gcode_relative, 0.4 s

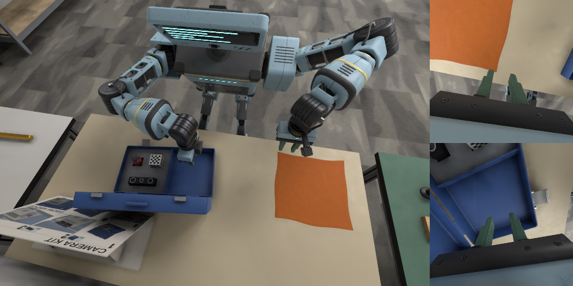R 518 -44 102, 1 0 -100, -100 0 -1, 32. L 451 297 175, 0 0 -100, 0 -100 0, 32. Base. Camera 832 129 823, -48 -12 -87, -19 98 -3

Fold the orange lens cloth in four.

M100 (base) 3.1 66.5 0.2
